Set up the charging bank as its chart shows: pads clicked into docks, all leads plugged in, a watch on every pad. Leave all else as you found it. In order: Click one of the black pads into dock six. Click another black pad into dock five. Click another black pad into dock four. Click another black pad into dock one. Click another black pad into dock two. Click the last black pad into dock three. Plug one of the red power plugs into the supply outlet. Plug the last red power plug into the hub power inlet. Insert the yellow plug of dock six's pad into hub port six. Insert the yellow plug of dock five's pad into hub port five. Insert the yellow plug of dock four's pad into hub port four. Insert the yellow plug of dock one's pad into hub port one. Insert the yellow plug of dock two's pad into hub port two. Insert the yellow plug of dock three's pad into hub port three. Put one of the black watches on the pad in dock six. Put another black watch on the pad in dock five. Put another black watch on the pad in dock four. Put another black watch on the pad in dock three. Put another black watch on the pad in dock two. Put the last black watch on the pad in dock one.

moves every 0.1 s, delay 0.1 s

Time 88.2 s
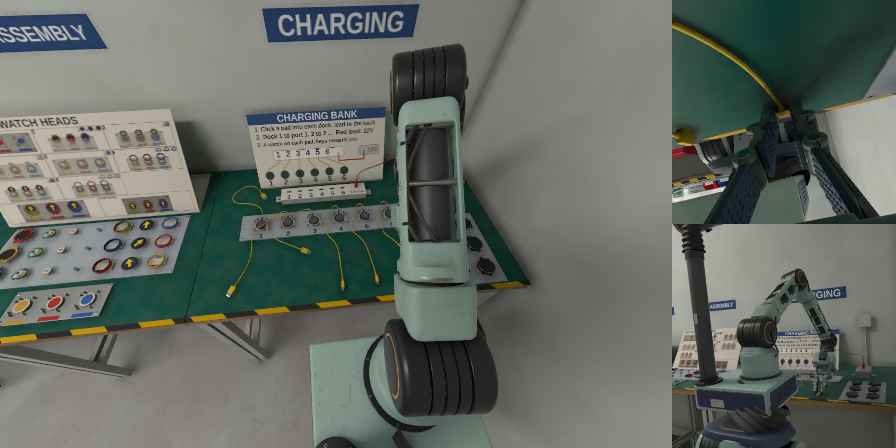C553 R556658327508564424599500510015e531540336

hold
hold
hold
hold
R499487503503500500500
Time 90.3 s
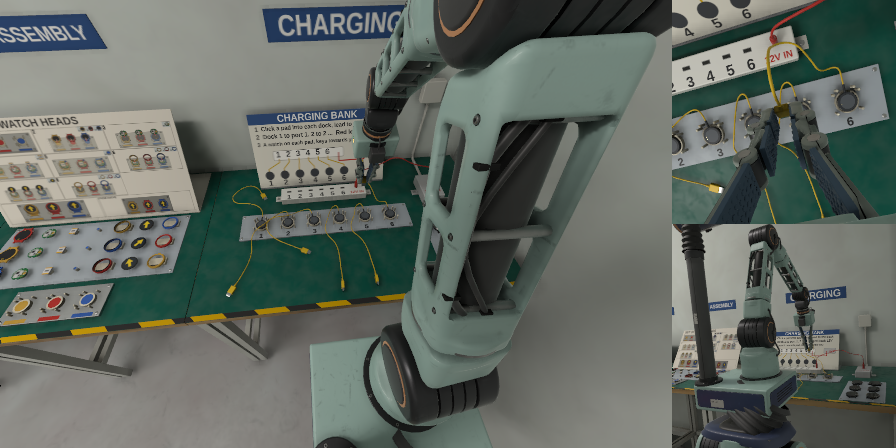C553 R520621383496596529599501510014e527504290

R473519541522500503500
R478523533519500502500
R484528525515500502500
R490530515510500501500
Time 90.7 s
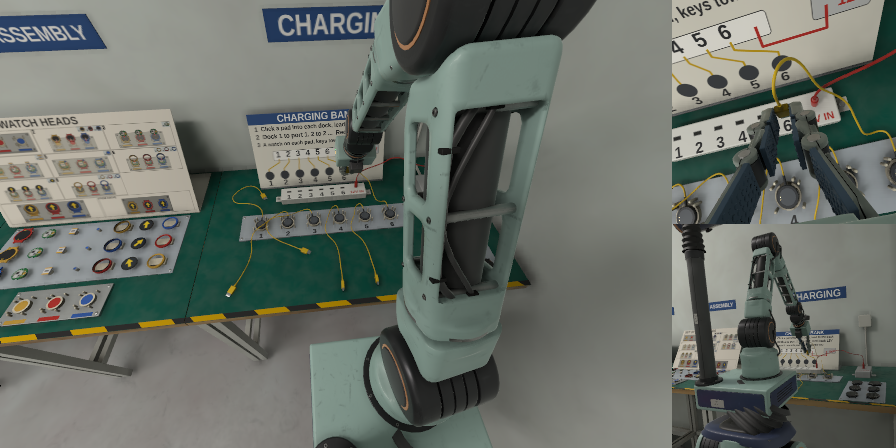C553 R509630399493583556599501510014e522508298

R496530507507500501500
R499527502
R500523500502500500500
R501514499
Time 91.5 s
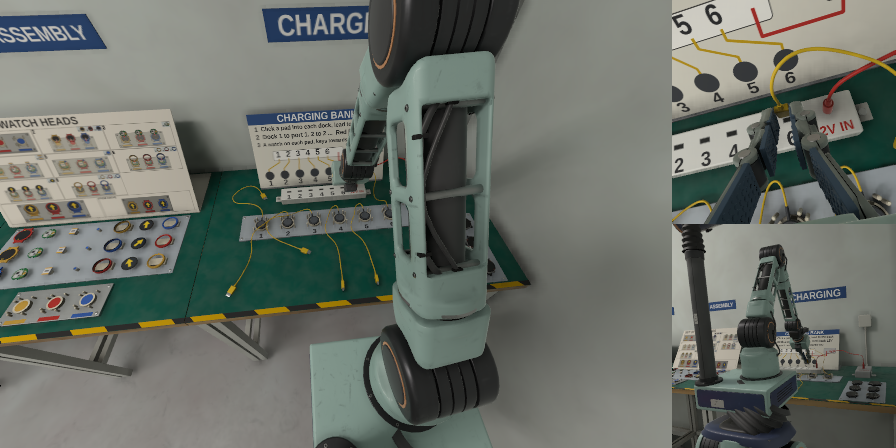C553 R507644402492577564599501510014e521516312

R500507501
R500512501
R500511501
R500508500
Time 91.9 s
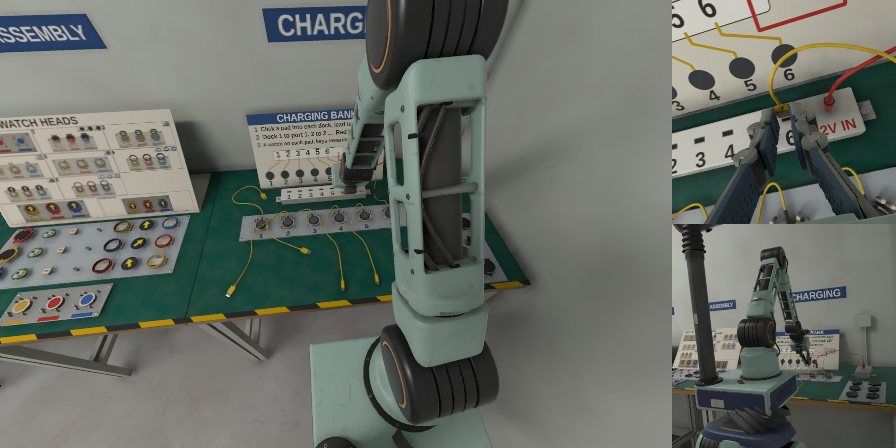C553 R507647403492577564599501510014e520518314

R500505500
R500505500
R500505500
R500506499
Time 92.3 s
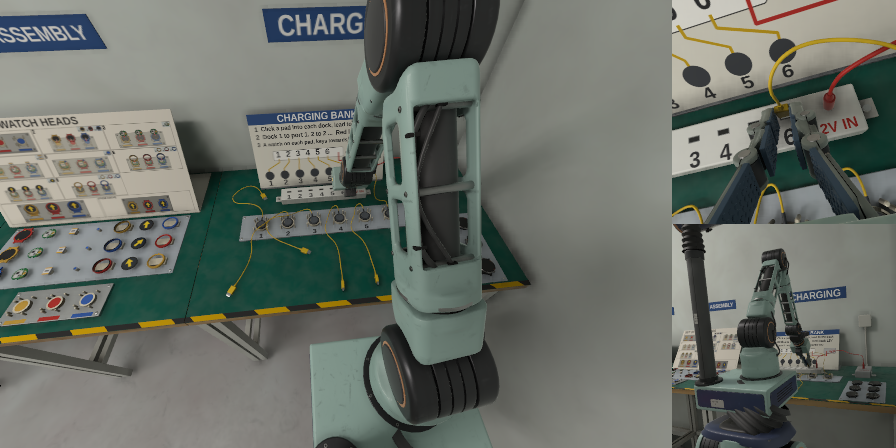C553 R507649403492576564599501510014e520519316

R500509499
R500512498
R500514498
R501516497
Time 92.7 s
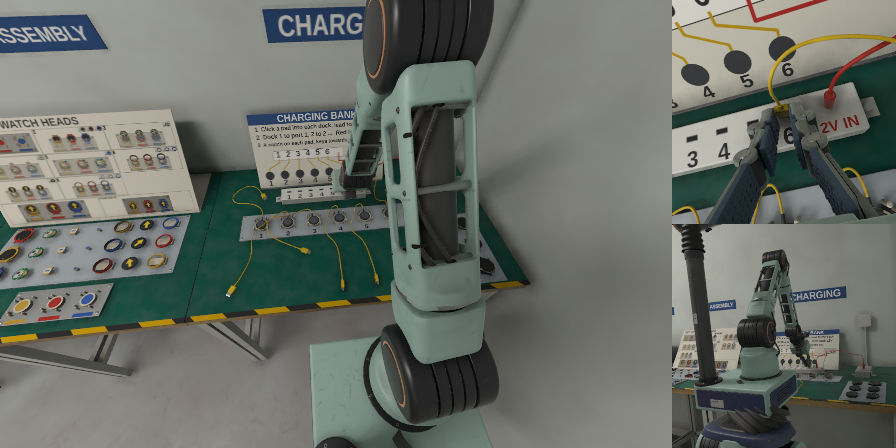C553 R507651403492575565599501511014e520520318

R501513497497499500500
hold
hold
R500507498
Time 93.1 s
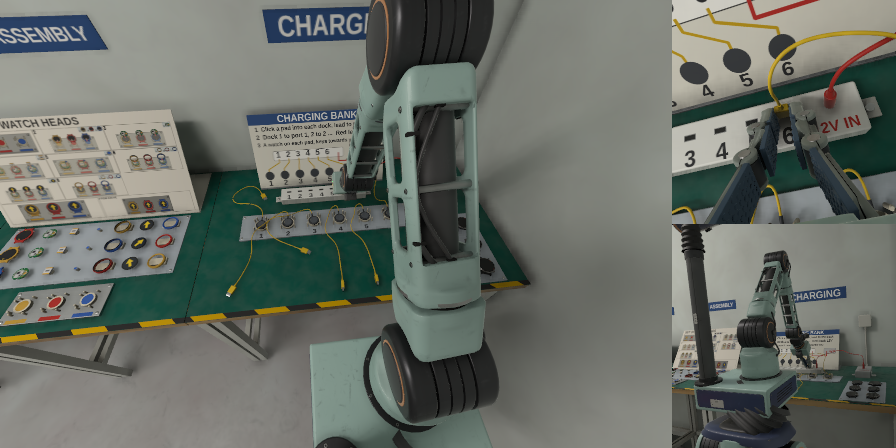C553 R507651404491575566599502511014e521521319

R500503499496500500513
R500502499
hold
hold
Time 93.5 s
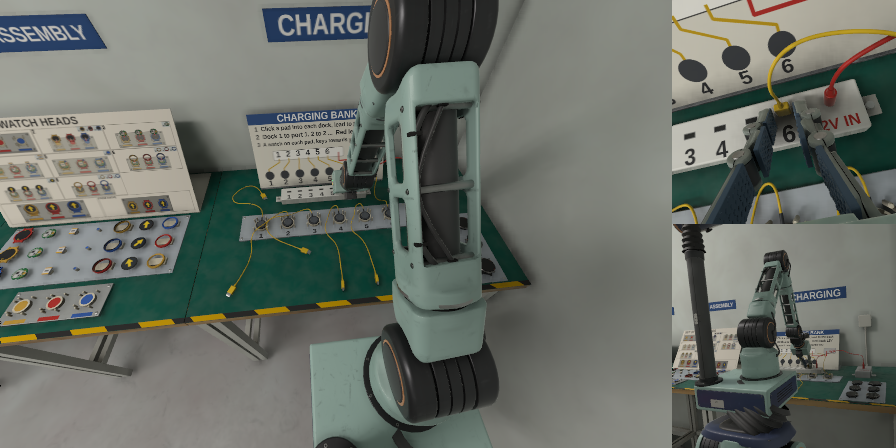C553 R507651403491576564599502512027e521520318

hold
hold
R501490494
R503479487499500499521
R504470479497500499500
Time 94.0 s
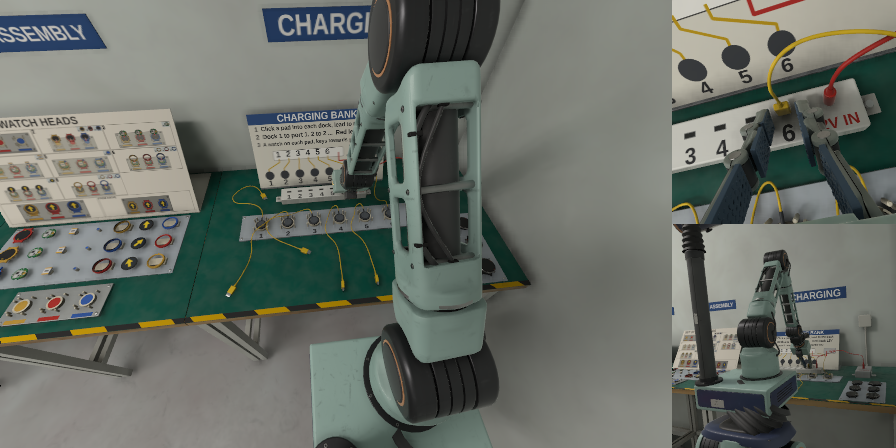C553 R508650401491577563599502511027e522519316

R506471472492500499500
R510476466485500497500
R512482460479499496500
R513487456474499495500
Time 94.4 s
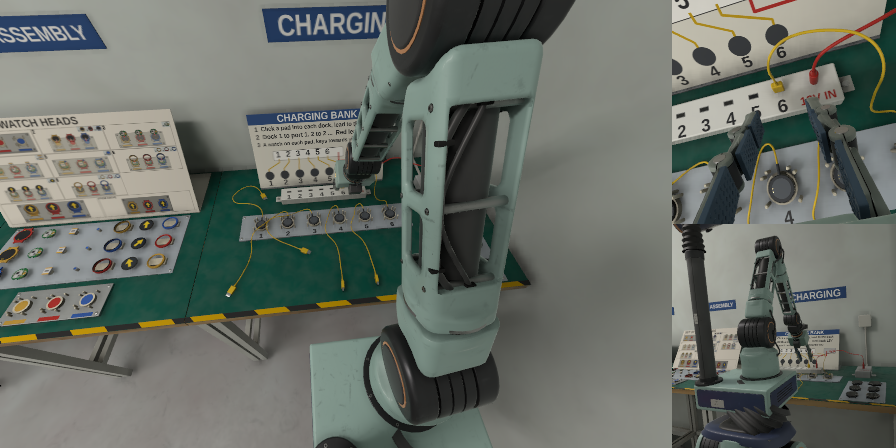C553 R510638390493584554599501511048e522509301

R515492454471499495500
R515495454470500494500
R516498454470500494500
R516502455470499495500
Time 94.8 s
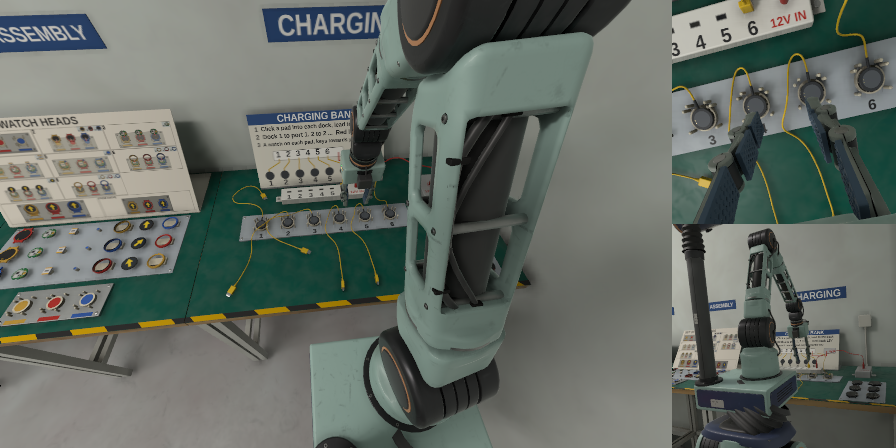C553 R516634370499599516599499513048e522506294

R515506455470499495500
R515511455470499495500
R515515456470499496500
R515517456470499496500e490527540
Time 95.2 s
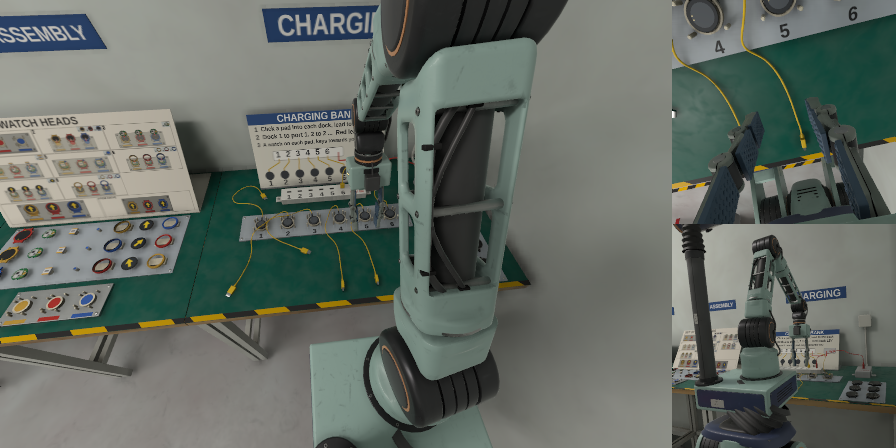C553 R523636350506596473599498515048e521511303

R514519457471499496500
R512520460473499496500
R512521466477499496500
R508521477485499498500
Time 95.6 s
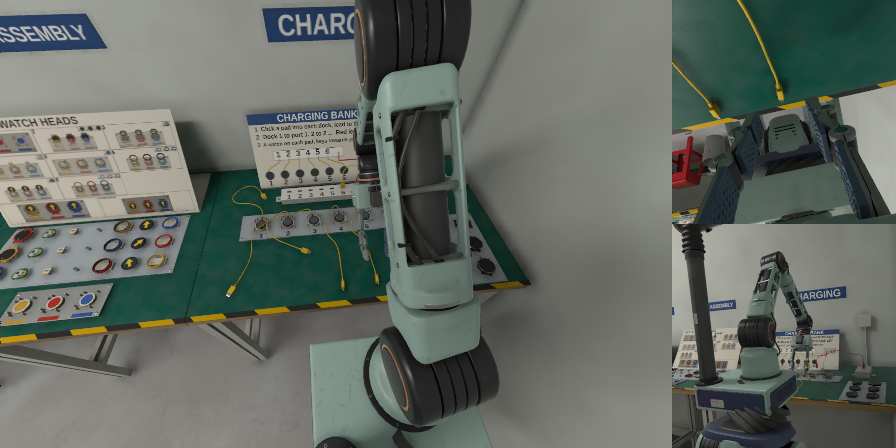C553 R529644332511576436599500517048e517524320

R503519487492500499500
R501511495497500499500
hold
hold
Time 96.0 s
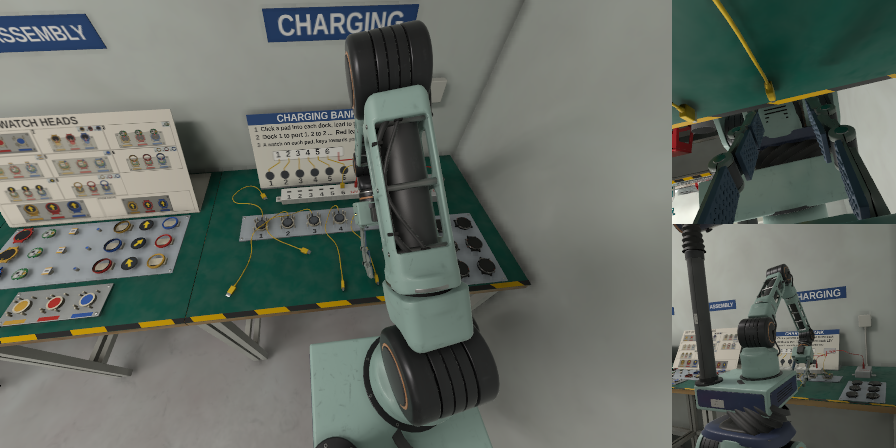C553 R531651325514564425598500518048e516533329

hold
R502507504500504500500
R505513506500507500500
R508512505500505500500
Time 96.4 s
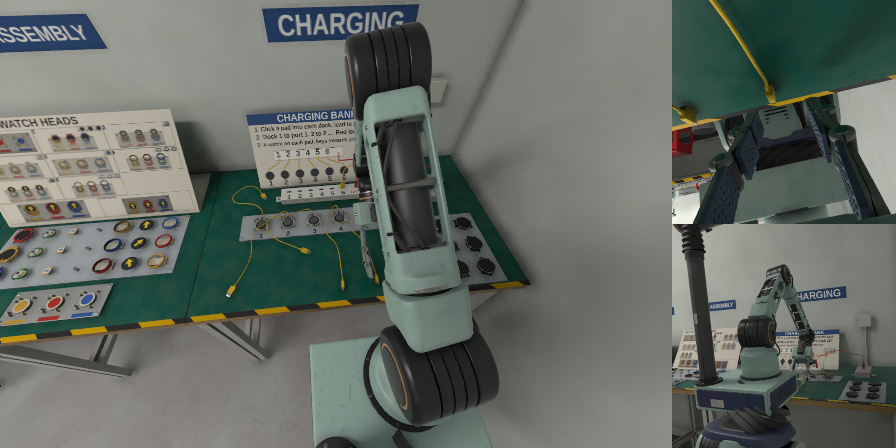C553 R531652326512564425599500516048e516534330

R508506503500502500500
R509502502
R509500501
R505496500
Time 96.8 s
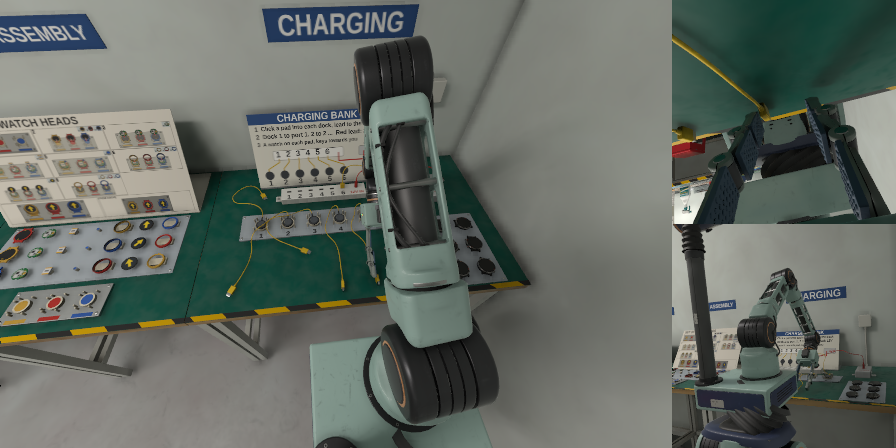C553 R535655327508564424599500511048e519538333

R499492500
R491493499500500500500
R486496499
R490498499
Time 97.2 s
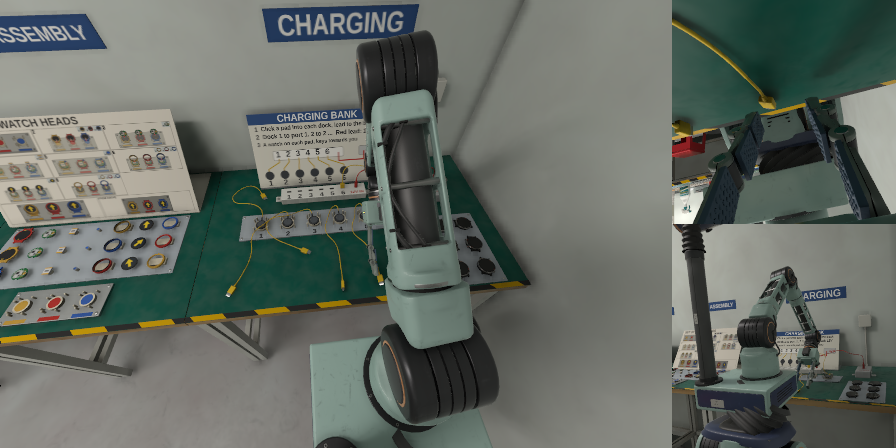C553 R534653327508564424599500511048e519536332

hold
hold
hold
R500505498500501500478
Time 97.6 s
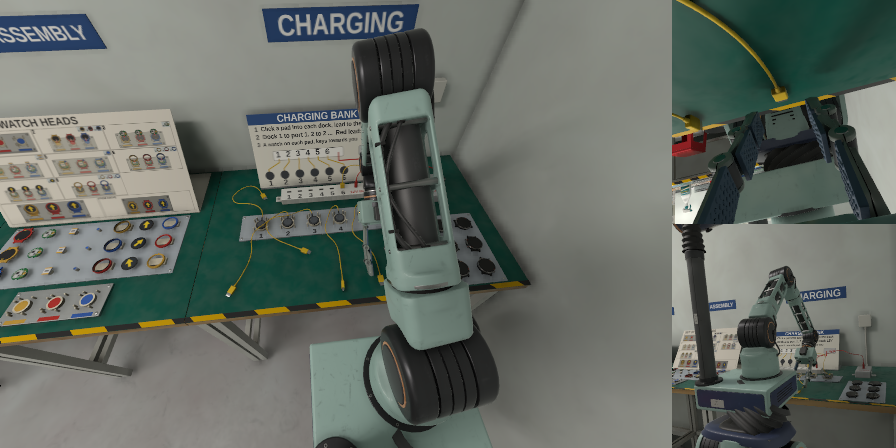C553 R532652327509564424599500511048e518535331

R501510497
R501511498
R500508499
R500507500
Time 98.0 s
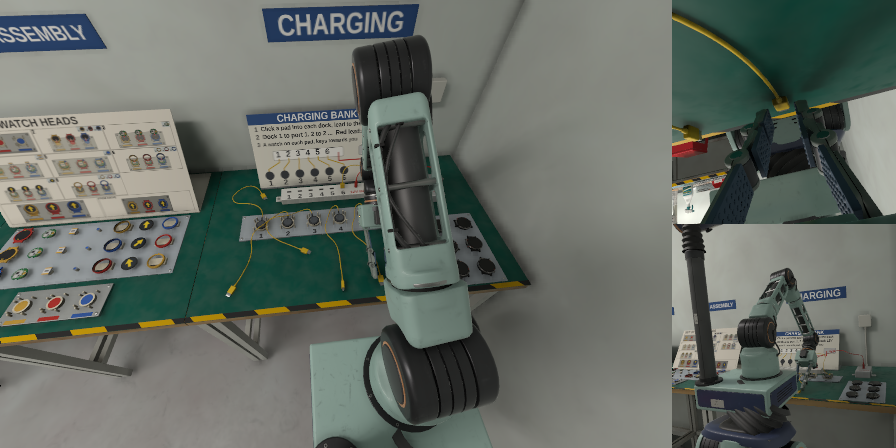C553 R532656326508564423600500510026e518537333

R500506500
hold
R500502500
R500502500501500500474
hold
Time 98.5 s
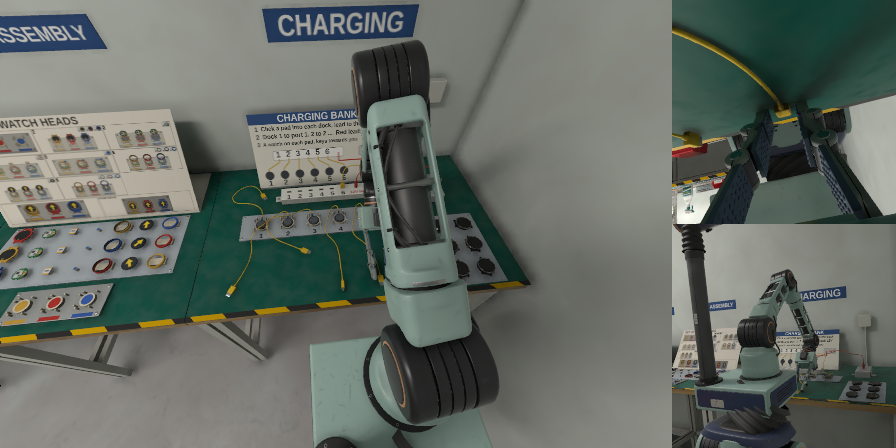C553 R532658326508564423599500510026e518539334

hold
hold
hold
hold
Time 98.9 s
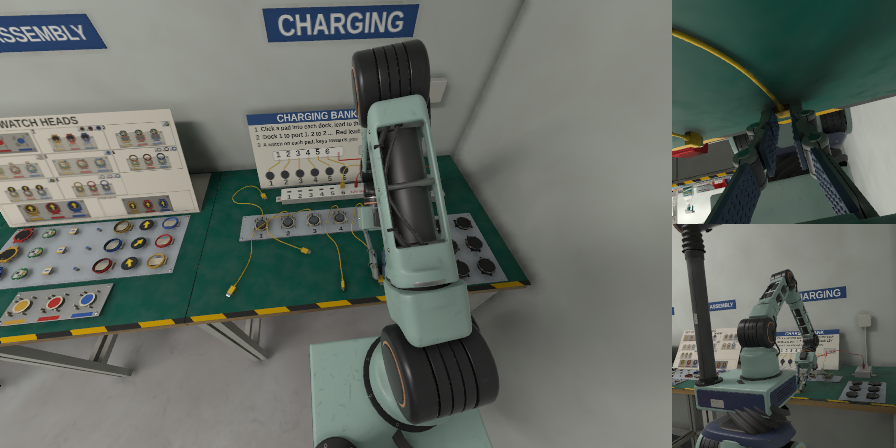C553 R532658326507564424600500510015e518539334

hold
hold
R500488503503500500500
R498474507506500501500
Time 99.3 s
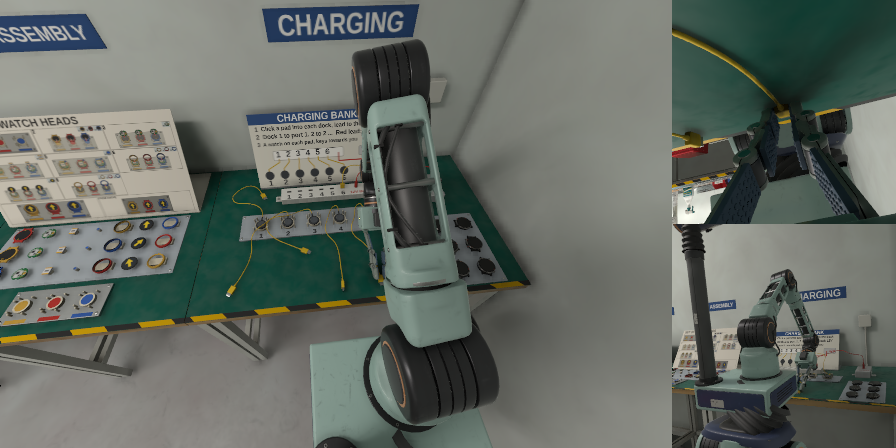C553 R532657326507565424600500510014e518539334

R495462511510500502500
R493457516512500502500
R490457523516500502500
R487460528518500502500
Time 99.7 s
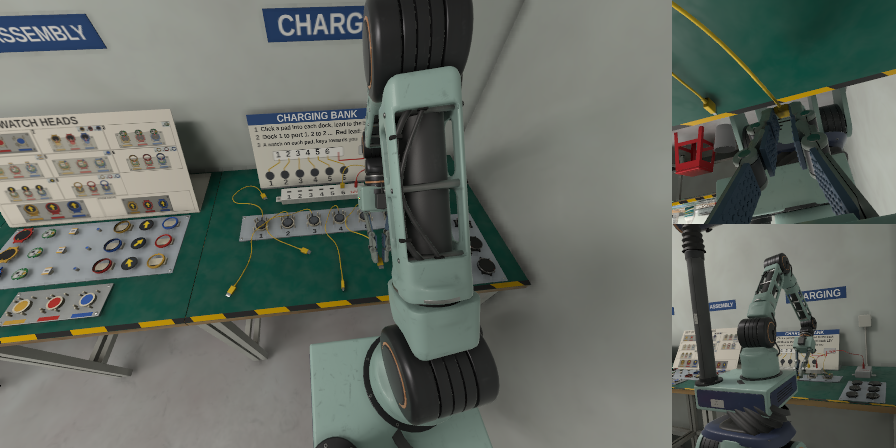C553 R529641332506577436599501510014e520524321

R484464533520501502500
R483468538523501503500
R482472541525501504500
R481476542525500504500
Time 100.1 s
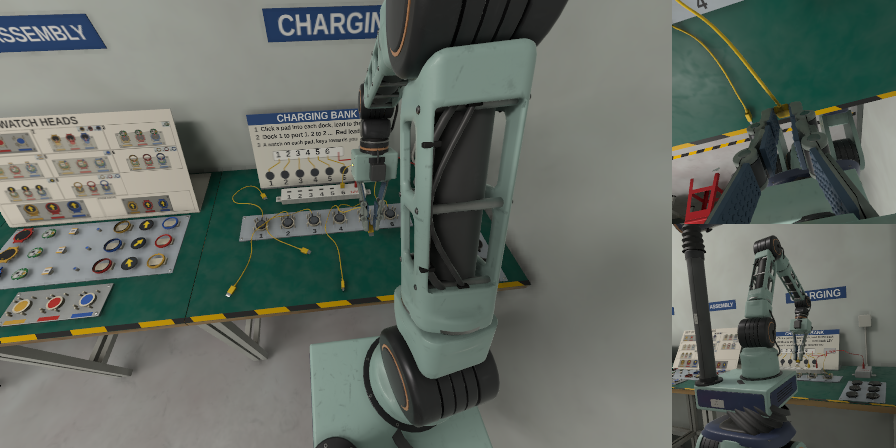C553 R522625347502594465600501509014e522510303

R480482545525500503500
R479488546526501503500
R478495548527501504500
R478502548527500504500
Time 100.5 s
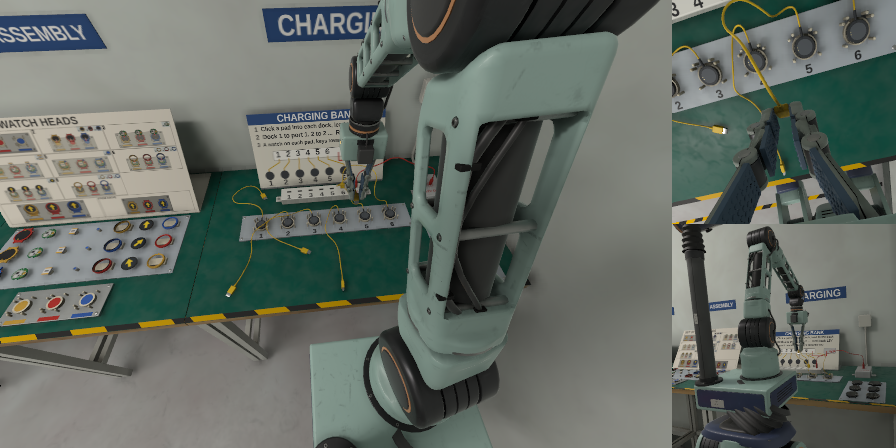C553 R514619367497600502600502509014e523505291

R479510547525500503500
R479515547525500503500
R479518545524500503500
R481520540522500503500
